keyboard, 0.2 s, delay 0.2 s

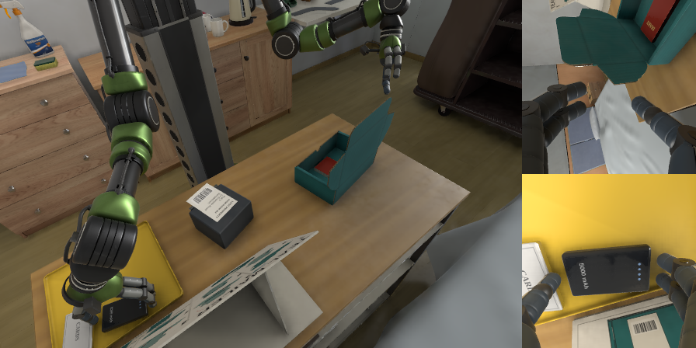R -343 582 188, -1 100 -1, 94 1 34, 103, tips 0 -62 145, 12 58 147, -12 59 147. L 336 395 718, -20 38 -90, 15 92 36, 48, tips 0 33 146, 12 -32 147, -12 -32 146. Base. Camera 1430, -6 72 69, 100 8 0

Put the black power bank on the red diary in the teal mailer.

R> f1 s1 x1 thumb 0 -16 -2 index 0 11 -2 middle 0 11 -2 L> s1
